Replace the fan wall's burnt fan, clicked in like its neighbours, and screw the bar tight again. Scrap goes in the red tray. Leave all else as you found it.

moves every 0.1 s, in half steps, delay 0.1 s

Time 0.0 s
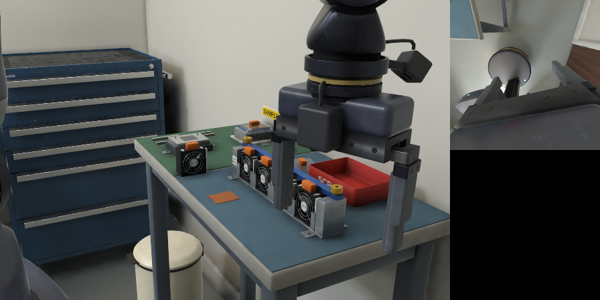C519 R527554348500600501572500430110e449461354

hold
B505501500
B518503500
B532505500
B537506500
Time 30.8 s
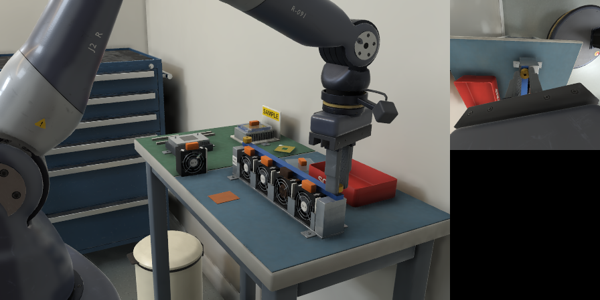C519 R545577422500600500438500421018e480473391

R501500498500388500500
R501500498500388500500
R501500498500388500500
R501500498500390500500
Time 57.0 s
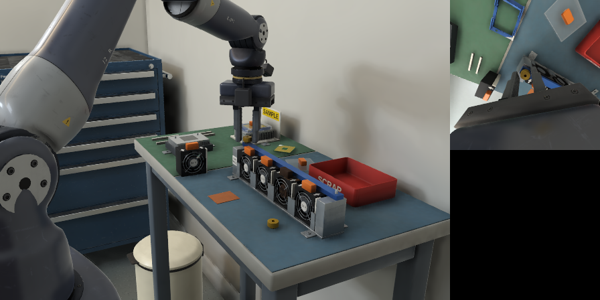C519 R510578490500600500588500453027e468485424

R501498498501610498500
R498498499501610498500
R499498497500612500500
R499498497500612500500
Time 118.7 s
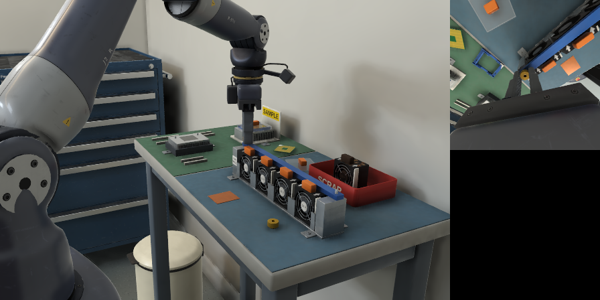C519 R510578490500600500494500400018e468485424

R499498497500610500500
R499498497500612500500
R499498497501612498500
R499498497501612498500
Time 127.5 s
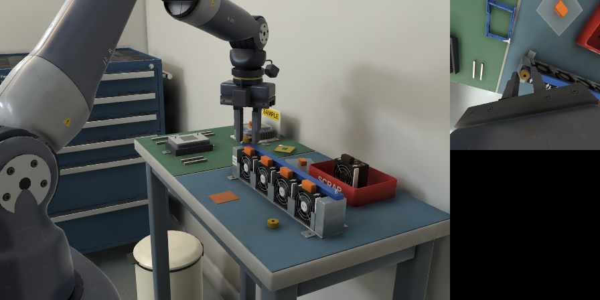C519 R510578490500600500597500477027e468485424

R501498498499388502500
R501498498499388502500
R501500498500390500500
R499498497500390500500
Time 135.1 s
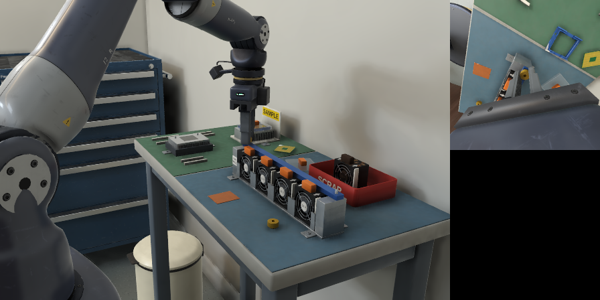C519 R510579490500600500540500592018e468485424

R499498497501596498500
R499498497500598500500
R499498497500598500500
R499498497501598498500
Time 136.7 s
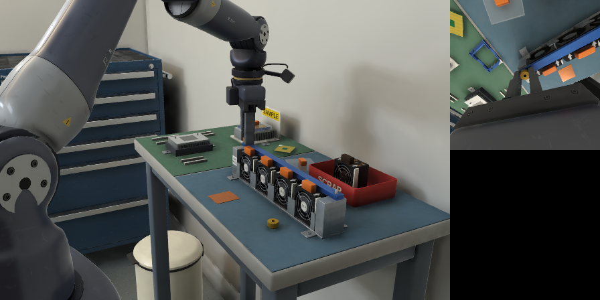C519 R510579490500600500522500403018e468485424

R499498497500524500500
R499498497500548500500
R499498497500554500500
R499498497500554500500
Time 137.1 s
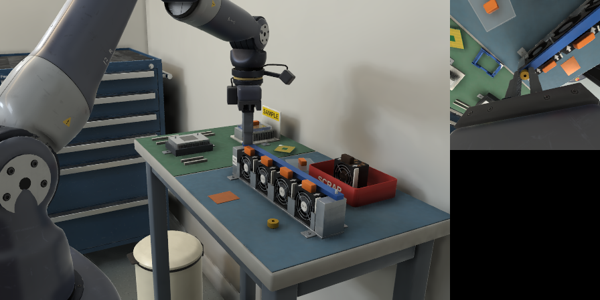C519 R510579490500600500495500400018e468485424

R499498497501556498500
R499498497501554498500
R499498497500486500500
hold
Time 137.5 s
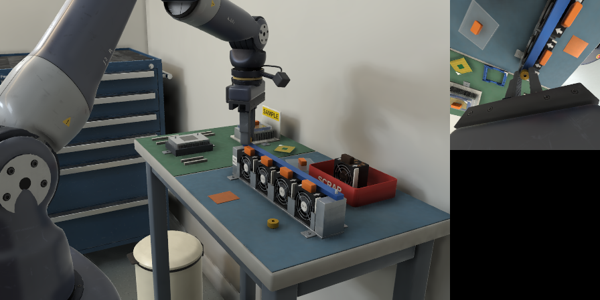C519 R510579490500600500474500404018e468485424

hold
hold
hold
R501498498500516500500
R501498498500532500500
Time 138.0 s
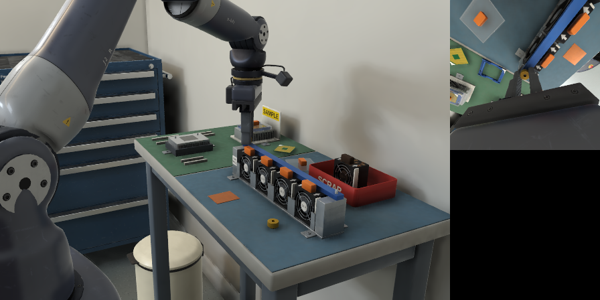C519 R510579490500600500480500402018e468485424

R501498498500536500500
R499498497500530500500
R499498497500520500500
hold
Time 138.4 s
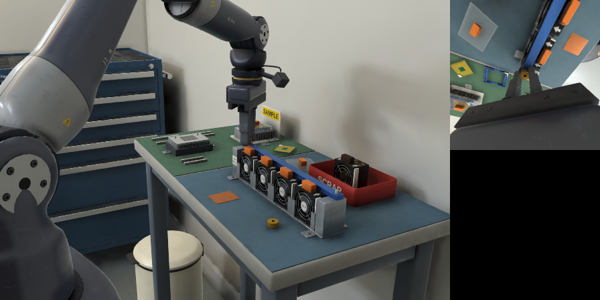C519 R510579490500600500458500409018e468485424

hold
R501496498500502500512
R501494498
hold
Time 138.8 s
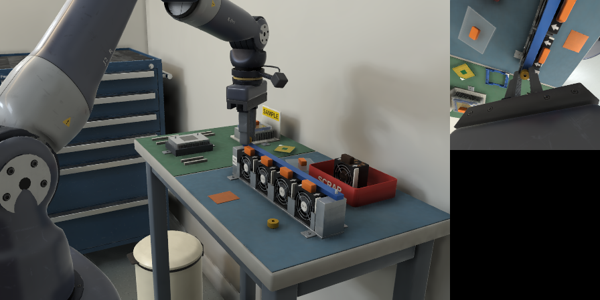C519 R510579490500600500456500410023e468485424

hold
R499498497
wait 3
R500476496
R501456487502496501500
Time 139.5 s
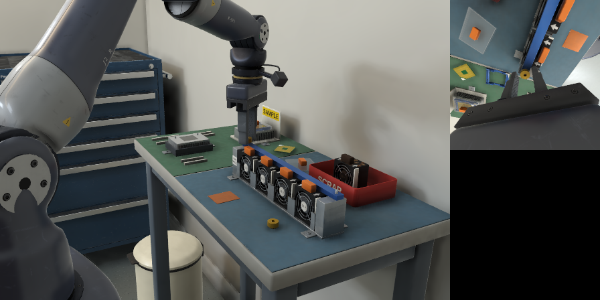C519 R510578490500600500456500410030e468485424

R506454457502486501500
R512468425499478502503
R514480407500472500500
R517494401500468500500
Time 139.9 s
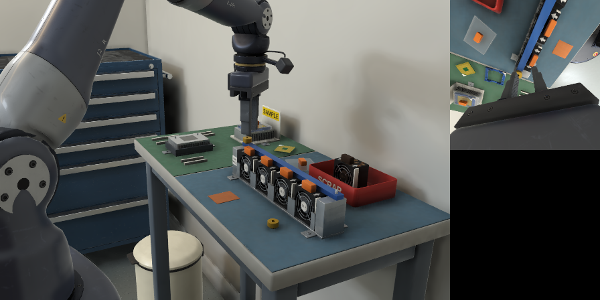C519 R511570481499600500464500407030e466478416

R516498397500466500500
R516500397498468499500
R517498395498468499500
R517498395499468502500
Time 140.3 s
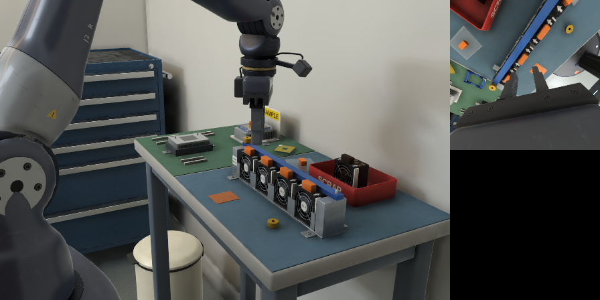C519 R515569460500600500488500401033e464470403

R516500397499468502500
R515502401500468500500
R514518409498470499500
R513536421498474499500
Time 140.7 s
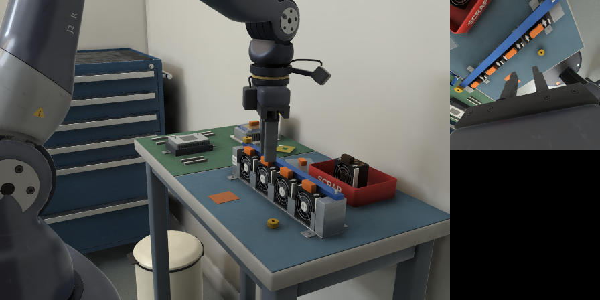C519 R519570435500600501515501401033e462465390

R507550453500484500500
R503554482
R500546496
R500532500498500499500
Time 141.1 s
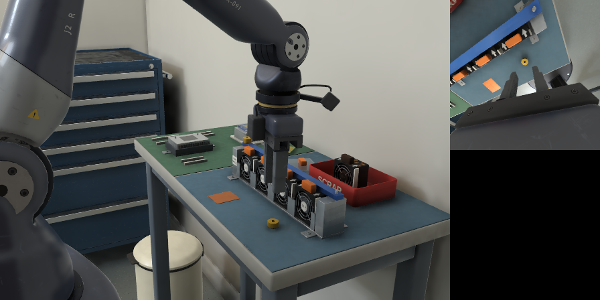C519 R520579426500600500525501403033e465466390

R500514500
hold
hold
hold
hold
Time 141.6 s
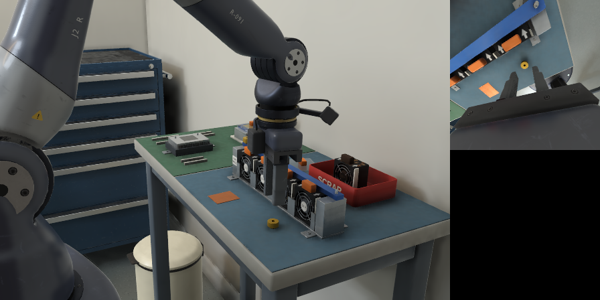C519 R520583426500600500525500403033e468467392

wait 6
R500502500
hold
hold
hold
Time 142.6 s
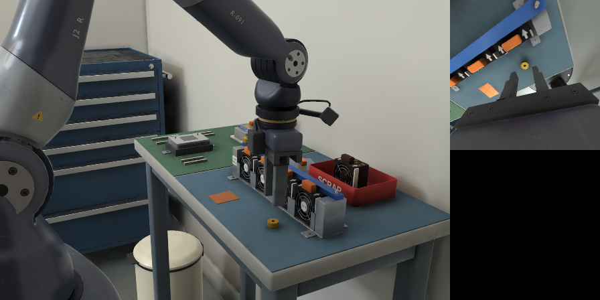C519 R520584427500600500525500403033e468467392

R498518499500500500496
R497540501
R497548501
R500544500
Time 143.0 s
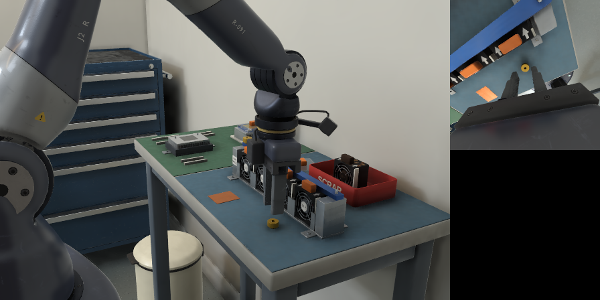C519 R520590427500600499525499403029e470469393

R500532500
R501520498
R499510497
hold
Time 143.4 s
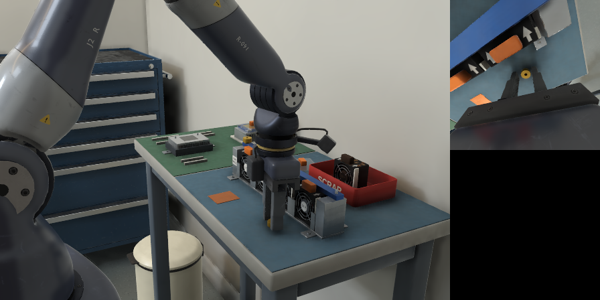C519 R520596427500600499525499403029e474472396

hold
R500498500502500501483
hold
hold
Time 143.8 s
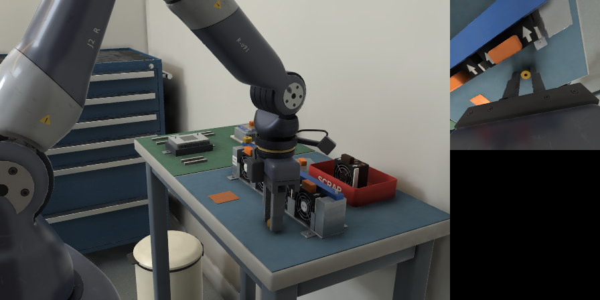C519 R520596427500600500525500403021e475472396

hold
hold
R498498499500500500492
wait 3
R501484498500476500500
R501464498500448500500
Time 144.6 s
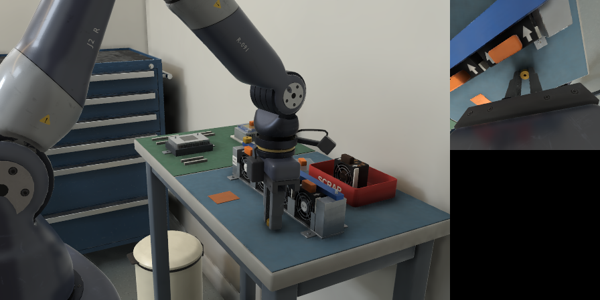C519 R520596427499600500525500403018e474472396

R499446497500422500500
R499432497500402500500
R498426499500394500500
R501428498500390500500
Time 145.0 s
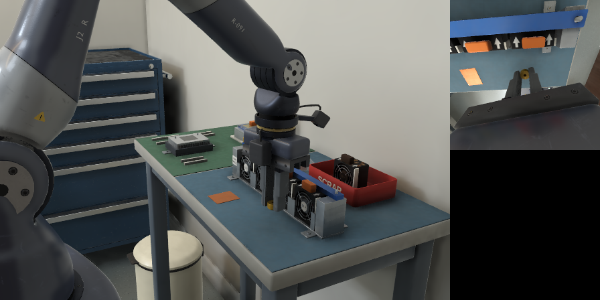C519 R520585427500600500571500430018e468468392

R508436497499390502500
R519446496499390502500
R537462493500388500500
R551478490500390500500
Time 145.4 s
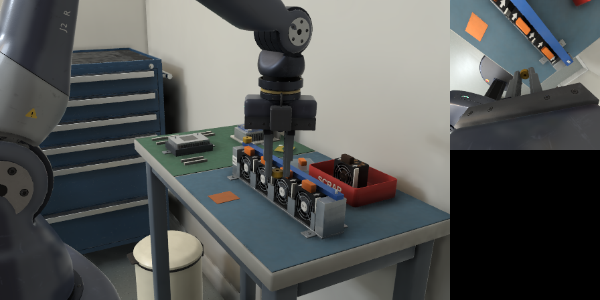C519 R522571427500600500600500505018e463464388

R564492488499390502500
R569498488500390500500
R569500488500392500500
R564502488500396500500
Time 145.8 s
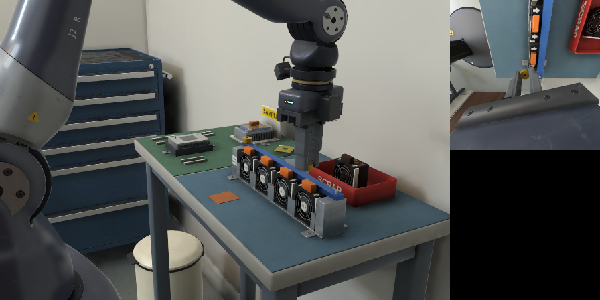C519 R537568424500600500556500583018e472469389

R546514492500408500500
R524524494501424498500
R508526497501444498500
R501522498500462500500
